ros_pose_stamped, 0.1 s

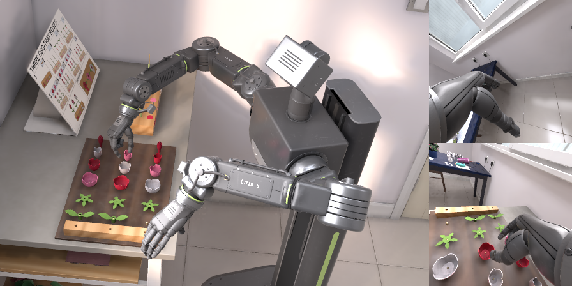R 474 -270 138, -14 32 -94, 92 40 0, 15, tips 12 20 104, 12 59 105, 6 36 62, -8 34 55, -18 33 50. L 484 272 353, 0 0 -100, -94 -34 0, 81, tips 13 10 103, 18 -89 104, 3 -90 105, -11 -90 102, -24 -88 86. Base. Camera 726 1116 1402, -28 -71 -65, -95 29 10
right_pose: {position: {x: 0.4744, y: -0.2705, z: 0.1382}, orientation: {x: -0.539, y: -0.823, z: -0.096, w: 0.149}}
right_gripper: {position: 0.0146}
right_thumb: {thumb_x: 0.0122, thumb_y: 0.0201, thumb_z: 0.1041}
right_index: {index_x: 0.0123, index_y: 0.0586, index_z: 0.1048}
right_middle: {middle_x: 0.0057, middle_y: 0.0360, middle_z: 0.0623}
right_ring: {ring_x: -0.0079, ring_y: 0.0339, ring_z: 0.0550}
right_little: {little_x: -0.0175, little_y: 0.0332, little_z: 0.0502}
left_pose: {position: {x: 0.4837, y: 0.2722, z: 0.3528}, orientation: {x: 0.818, y: -0.575, z: -0.001, w: 0.000}}
left_gripper: {position: 0.0806}
left_thumb: {thumb_x: 0.0127, thumb_y: 0.0104, thumb_z: 0.1033}
left_index: {index_x: 0.0177, index_y: -0.0890, index_z: 0.1042}
left_middle: {middle_x: 0.0033, middle_y: -0.0895, middle_z: 0.1052}
left_ring: {ring_x: -0.0105, ring_y: -0.0901, ring_z: 0.1021}
left_little: {little_x: -0.0237, little_y: -0.0879, little_z: 0.0857}
base: {forward: 0.0000, left: 0.0000, turn_left: 0.000}

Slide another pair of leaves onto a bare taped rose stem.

right_pose: {position: {x: 0.4935, y: -0.2185, z: 0.1214}, orientation: {x: -0.454, y: -0.874, z: -0.081, w: 0.154}}
right_gripper: {position: 0.0147}
right_thumb: {thumb_x: 0.0124, thumb_y: 0.0202, thumb_z: 0.1041}
right_index: {index_x: 0.0122, index_y: 0.0584, index_z: 0.1047}
right_middle: {middle_x: 0.0057, middle_y: 0.0361, middle_z: 0.0626}
right_ring: {ring_x: -0.0080, ring_y: 0.0345, ring_z: 0.0542}
right_little: {little_x: -0.0174, little_y: 0.0332, little_z: 0.0503}
left_pose: {position: {x: 0.4837, y: 0.2721, z: 0.3527}, orientation: {x: 0.818, y: -0.575, z: -0.001, w: 0.001}}
base: {forward: 0.0000, left: -0.0001, turn_left: 0.000}
